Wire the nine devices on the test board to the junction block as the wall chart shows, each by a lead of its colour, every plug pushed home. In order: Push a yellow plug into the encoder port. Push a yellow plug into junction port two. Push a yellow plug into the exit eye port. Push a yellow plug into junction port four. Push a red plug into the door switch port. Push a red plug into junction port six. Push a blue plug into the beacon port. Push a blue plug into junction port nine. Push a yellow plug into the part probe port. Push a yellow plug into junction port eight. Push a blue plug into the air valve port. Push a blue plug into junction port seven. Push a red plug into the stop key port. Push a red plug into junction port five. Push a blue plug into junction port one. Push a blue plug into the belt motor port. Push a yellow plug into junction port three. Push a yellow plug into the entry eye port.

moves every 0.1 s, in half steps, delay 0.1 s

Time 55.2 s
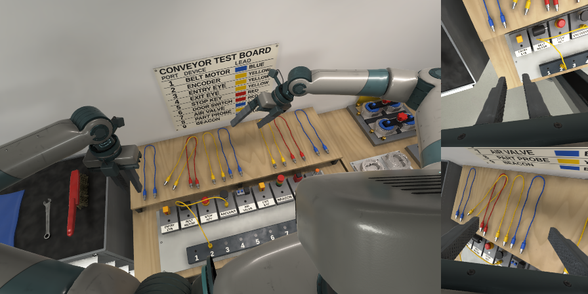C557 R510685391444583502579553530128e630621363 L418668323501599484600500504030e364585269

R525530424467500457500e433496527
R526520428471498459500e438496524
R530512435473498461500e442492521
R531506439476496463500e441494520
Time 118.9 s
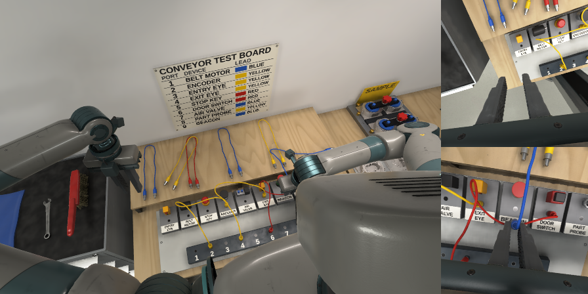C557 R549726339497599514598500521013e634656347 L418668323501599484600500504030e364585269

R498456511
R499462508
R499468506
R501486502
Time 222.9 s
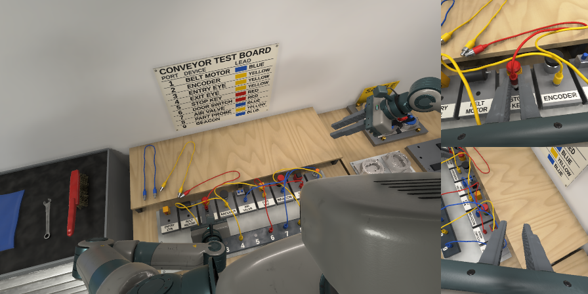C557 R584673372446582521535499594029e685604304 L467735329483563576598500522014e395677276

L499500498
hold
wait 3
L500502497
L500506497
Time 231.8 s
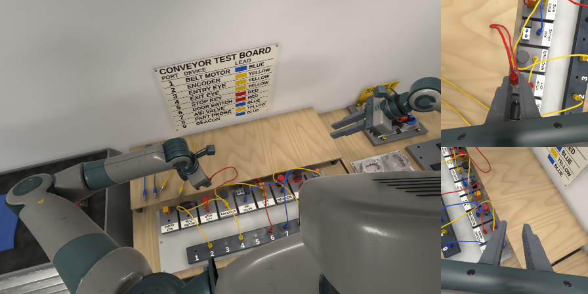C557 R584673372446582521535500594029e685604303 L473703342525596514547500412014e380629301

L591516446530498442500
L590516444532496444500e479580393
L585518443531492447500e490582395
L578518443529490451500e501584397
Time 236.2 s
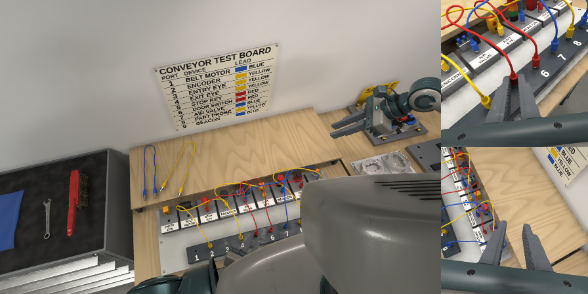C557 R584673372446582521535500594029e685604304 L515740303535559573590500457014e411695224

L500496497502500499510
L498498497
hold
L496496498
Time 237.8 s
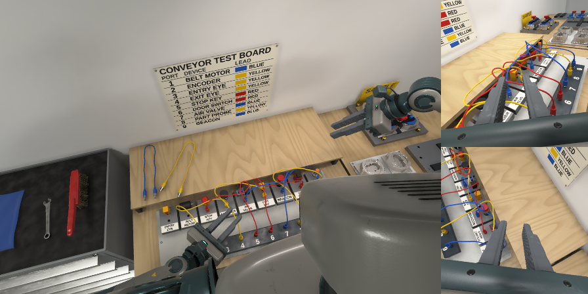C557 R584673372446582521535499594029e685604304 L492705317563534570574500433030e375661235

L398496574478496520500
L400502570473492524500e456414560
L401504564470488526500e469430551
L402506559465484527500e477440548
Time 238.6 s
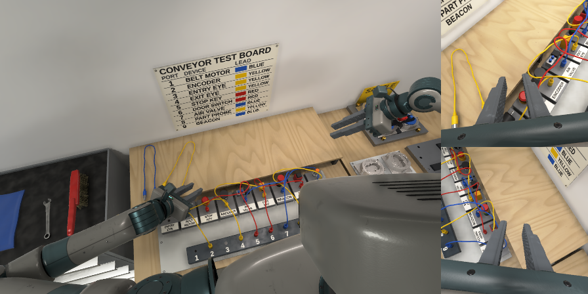C557 R584673372446582521535499594029e685604304 L456706341535575557585500447030e364636255

L390510545450470526500
L394516540448468524500
L398520535449468521500
L403526529448466519500
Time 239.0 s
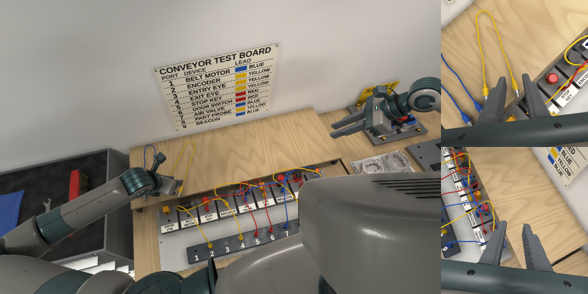C557 R584673372446582521535499594029e685604304 L436709349515592536593499463030e365631268

L410530524448466517500
L419532520447466515500e530498589
L425532515448464512500
L435532511448464509500
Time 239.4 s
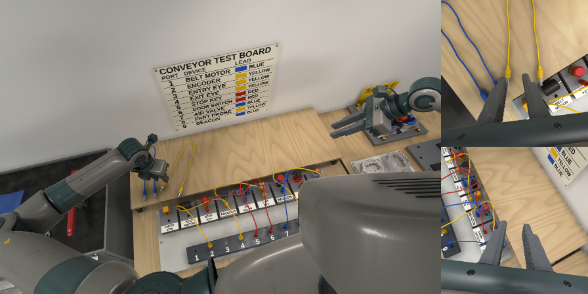C557 R584673372446582521535499594029e685604304 L423713353503599510598499481030e369631278

L443530506449464507500
L454526500451464503500
L463522496453464499500
L474516494459468497500e541508566
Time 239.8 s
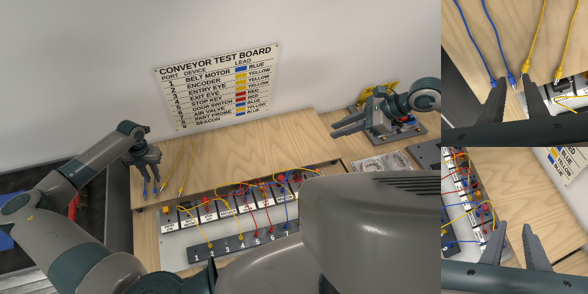C557 R584673372446582521535499594029e685604304 L413719355502598479600499503030e375632292

L482510495469474497500e534504552
L490504497483484500500e521500534
hold
hold
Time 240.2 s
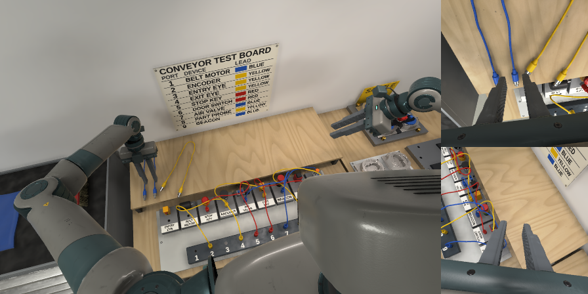C557 R584673372446582521535499594029e685604303 L411721354507593463598499518030e381633301

hold
hold
L502506489494502499490
L503512481487502499500
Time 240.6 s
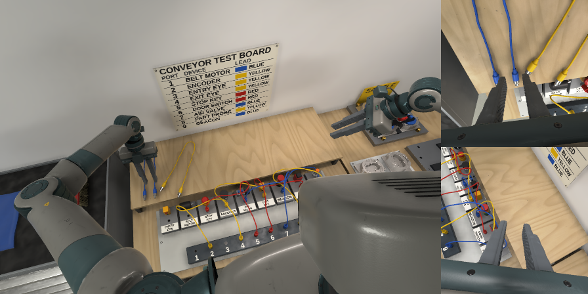C557 R584673372446582521535499594029e685604303 L411721354507592462598500518030e381633301

L505522472484502499500
L505528472484502499500
L503536473486502498500
L502540479489500498500
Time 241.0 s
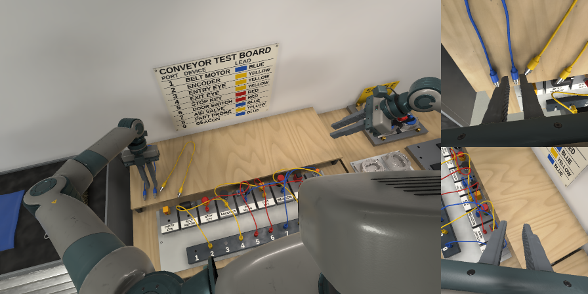C557 R584673372446582521535499594029e685604303 L411726350507588453599500516020e384637304

L502536486
L500524490497500500500
L499512491
L501504487
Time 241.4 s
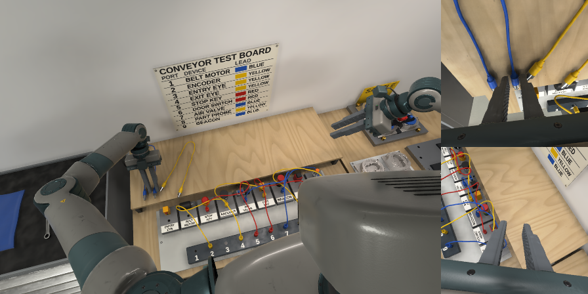C557 R584673372446582521535499594029e685604303 L412730348508587451599500517020e386640304

hold
hold
hold
L500498497500500500480
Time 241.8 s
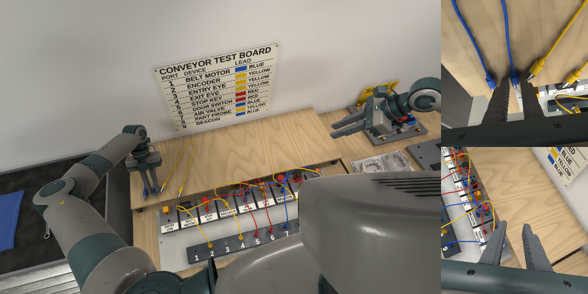C557 R584673372446582521535499594029e685604303 L412731347508587451599500516020e386640303

hold
hold
hold
hold
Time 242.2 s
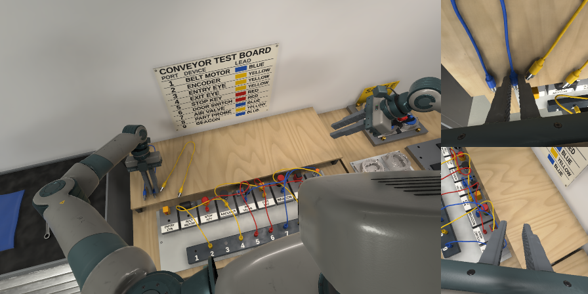C557 R584673372446582521535499594029e685604303 L412731347508587451599500516014e386640303

hold
L499496498503500500500
L497486500516506501500
L500468503529510504500
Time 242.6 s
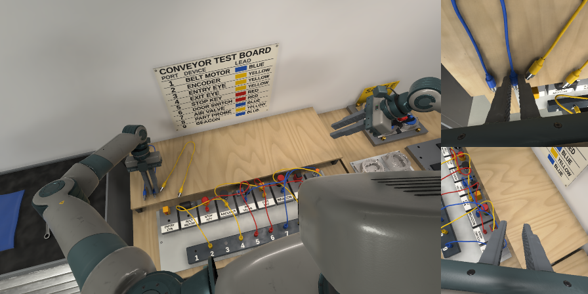C557 R584673372446582521535499594029e685604303 L412731347508587451599500516014e385640303

L504450502542514505500
L510436503545514505500
L518430505546512502500e450452435
L526430506544512501500
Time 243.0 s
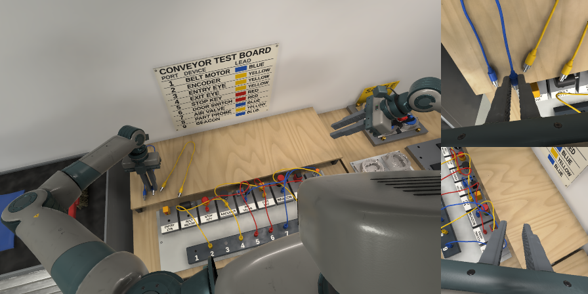C557 R584673372446582521535499594029e685604303 L413722348501596474600501508014e377634293

L535438508544512501500
L541448506546512500500
L543460502546512500500
L545470498546512500500
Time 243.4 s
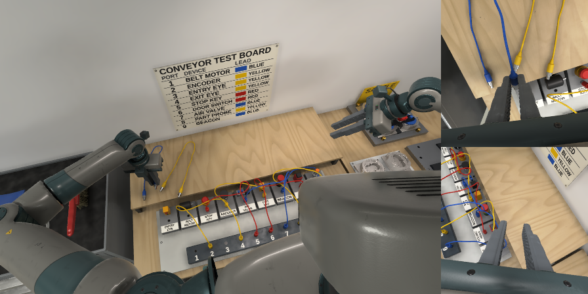C557 R584673372446582521535500594029e685604304 L420711349500600504600500500014e369627280

L545478495545512498500
L546484492547512497500
L542490490547512497500
L538496488547512497500
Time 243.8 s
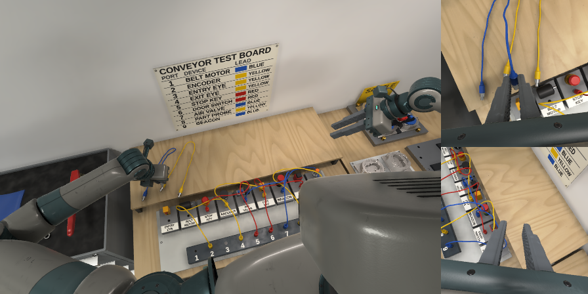C557 R584673372446582521535499594029e685604304 L427709349501596528600501494014e366628273

L535498483547512494500
L533502477547512494500
L530502469546512492500
L531504464546512492500
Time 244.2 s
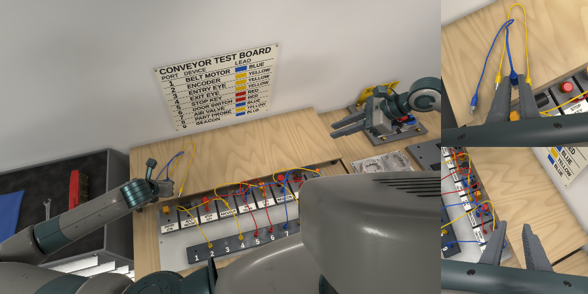C557 R584673372446582521535499594029e685604304 L433709346506584554599500487014e364631260

L532504455546512492500
L535504449546512492500
L535504439541510493500
L538502432540506491500e505520438
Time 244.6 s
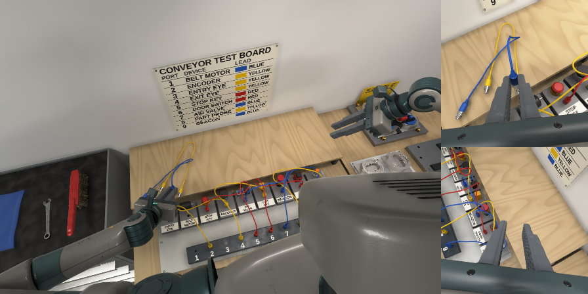C557 R584673372446582521535499594029e685604304 L439710337515564575598500480014e363635242

L539502424539504492500
L544504409536498492500
L543510394533492494500
L544514384525484494500
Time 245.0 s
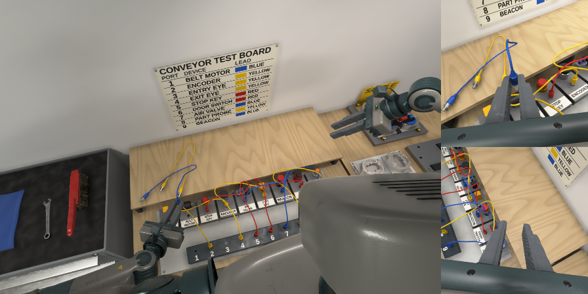C557 R584673372446582521535500594029e685604304 L445711324518549586598500480014e365638235

L540524382518480497500
L536538387507474500500e549590458
L532558395498472501500e557594463
L526578408491470501500e563598468
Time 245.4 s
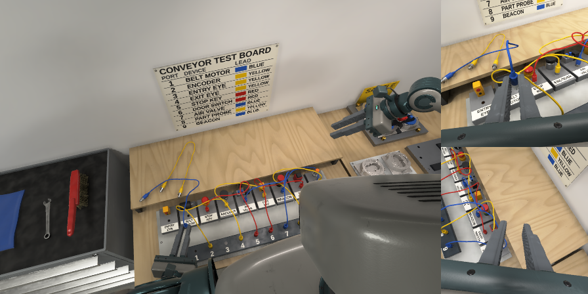C557 R584673372446582521535499594029e685604304 L453718302505541591600500494014e374655224

L521590425486472500500
L515590441483474500500
L510574459484478499500
L506546477
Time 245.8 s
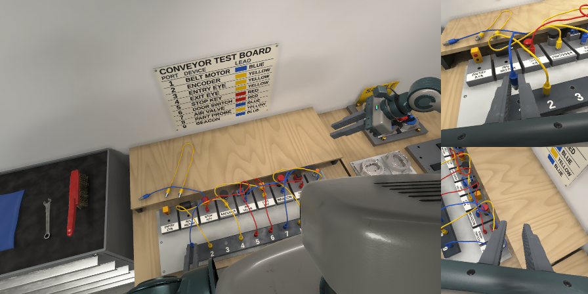C557 R584673372446582521535499594029e684604304 L455731292492547588600500509014e382667220

L502520489
hold
hold
hold
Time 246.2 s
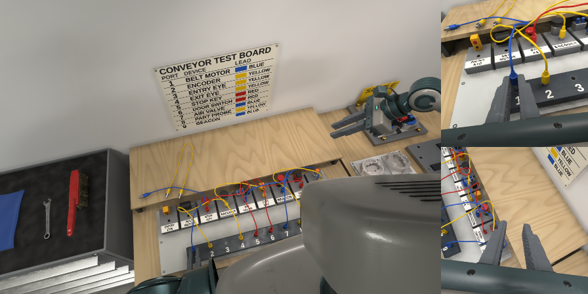C557 R584673372446582521535499594029e684604304 L456735290489550586599500513014e385671219

hold
hold
hold
hold
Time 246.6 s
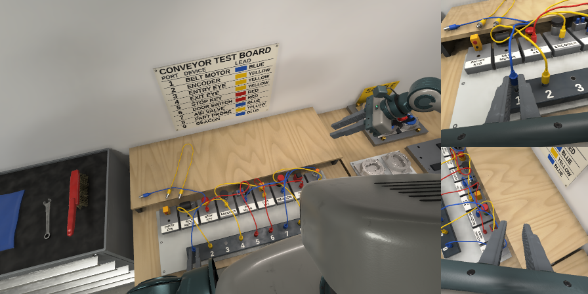C557 R584673372446582521535499594029e684604304 L456735290489550586599500513014e385671219

L499500498
L499504498
L500508500
L502510499
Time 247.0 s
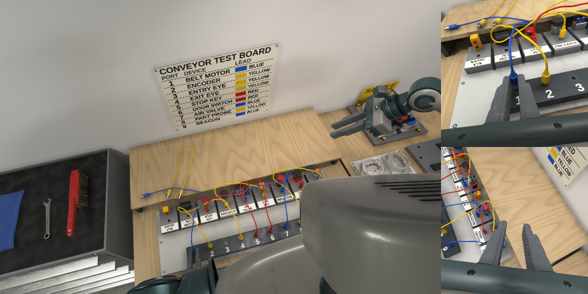C557 R584673372446582521535499594029e685604304 L456736290489550586599500513014e385671219

L500512497498500501500
L500512497
L499514498
L499514498
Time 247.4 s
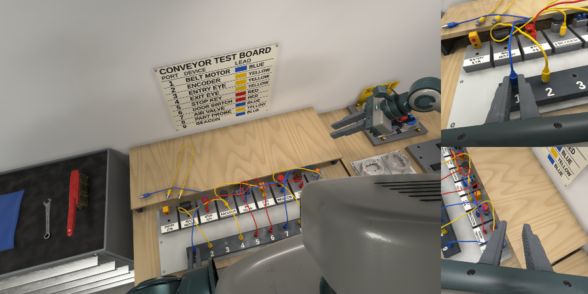C557 R584673372446582521535499594029e685604304 L456738290489550586599500513014e386672219

L499516498
L499518498
L499520498
L499520498
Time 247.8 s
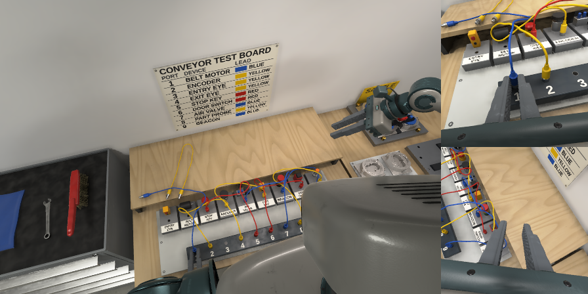C557 R584673372446582521535499594029e684604304 L456740290489549586599501513014e387673219

hold
L499512498
L499508498e497500510
L499502498
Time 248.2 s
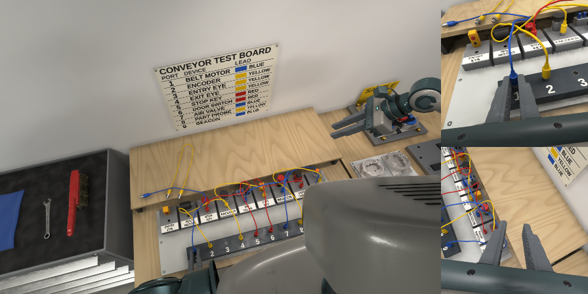C557 R584673372446582521535499594029e684604304 L456740290488548587599500513014e387673219

L499498498
L499496498
hold
hold
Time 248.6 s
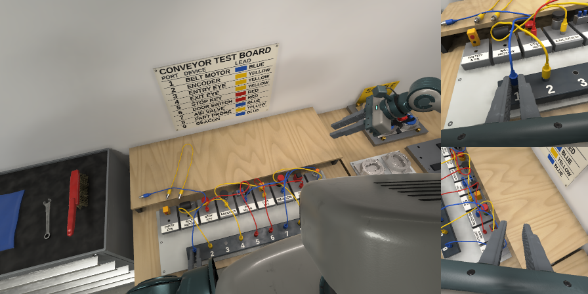C557 R584673372446582521535500594029e684604304 L456740290489551585599500513014e386673220

hold
hold
L499498498500500500500
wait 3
L500498497500500500514
L500498497500500500510
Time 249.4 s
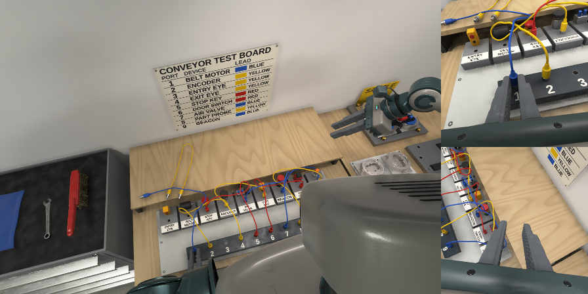C557 R584673372446582521535499594029e685604304 L456740290489551585599500513014e386672220

hold
hold
hold
L498484494506504501500
L500462490510508500500
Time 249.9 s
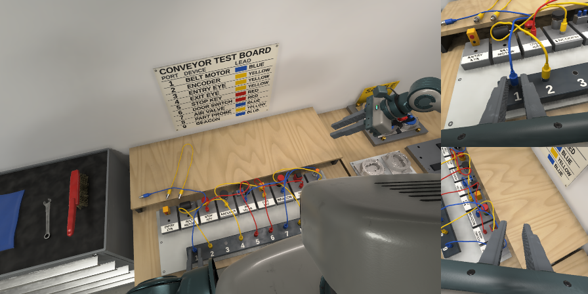C557 R584673372446582521535499594029e684604304 L456740290489551585599500513024e386672220

L501440487514516500500
L506428488516520499507
L507416503520526501500
L512406524522528500500e456440514
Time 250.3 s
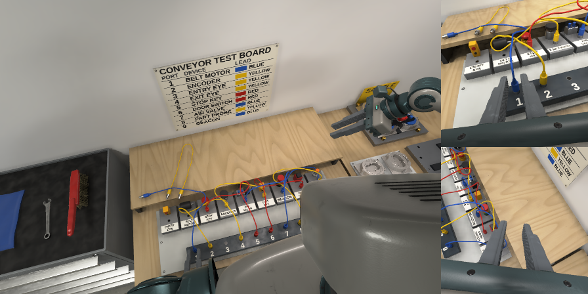C557 R584673372446582521535499594029e684604304 L457729288497544590600500503031e381664218

L513400547523532498500
L516402565520534498500
L516416579516538499500
L515434587509538499500
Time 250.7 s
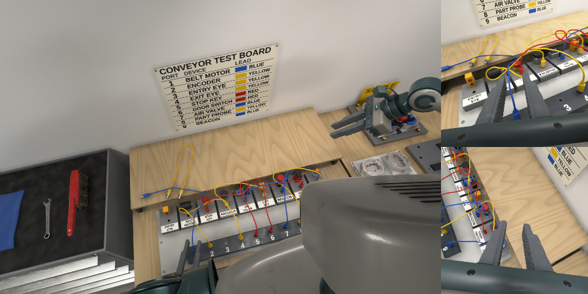C557 R584673372446582521535499594029e684604304 L459715295513534593599500487031e374656221

L512456594500538500500
L509472596491538504500
L505486591483536507500
L501494582476532512500
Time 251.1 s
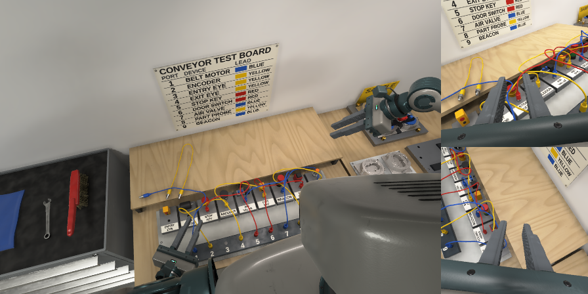C557 R584673372446582521535499594029e685604304 L461706314535534587593500462031e366642231

L496498571475528513500
L493498556473522514500
L488498545476520514500
L486498536476518514500
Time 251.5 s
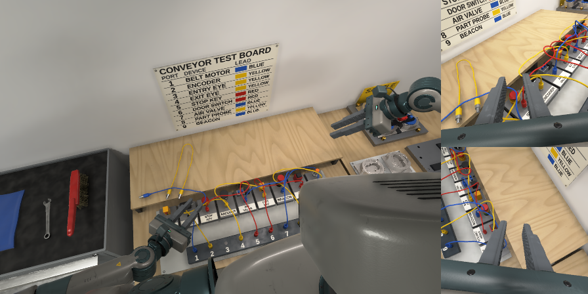C557 R584673372446582521535499594029e685604304 L461705325545547576586501449031e364636237

L481500533475516517500
L479498529474516518500
L477498526475516520500
L473498524473516521500e494456558
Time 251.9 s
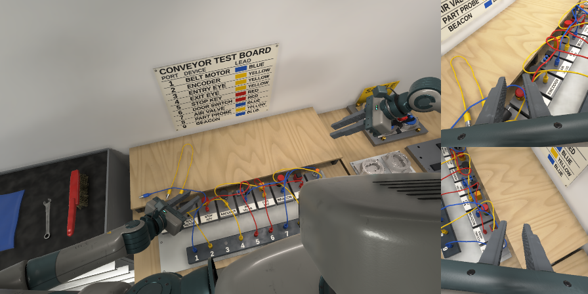C557 R584673372446582521535499594029e685604304 L457705333547564561579501439031e361626250

L466500524472516522500e498462557
L463500524471518525500
L454498522469520529500
L444502522464522535500
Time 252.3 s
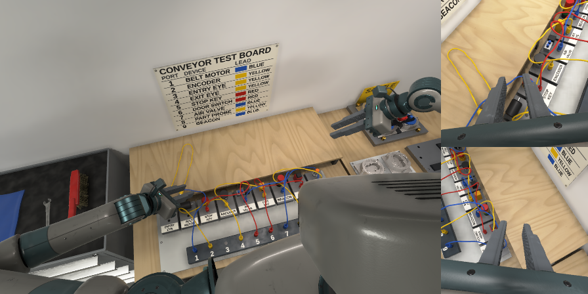C557 R584673372446582521535499594029e685604304 L452705337543577548574501432031e361621257

L435506519460522540500
L429510518460524545500
L427516514462524546500
L425522511464526547500
